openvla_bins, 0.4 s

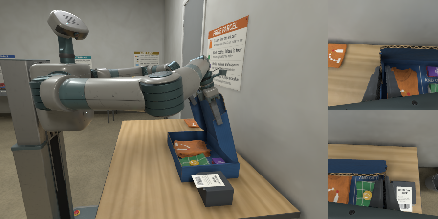R 242 52 799, 39 88 28, 3 29 -96, 3. L 189 -44 1164, 53 78 34, 31 19 -93, 13. Base. Camera 1302, 1 -97 -26

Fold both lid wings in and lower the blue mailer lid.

107 143 129 131 135 102 9 107 142 129 123 131 126 25 128 128 128
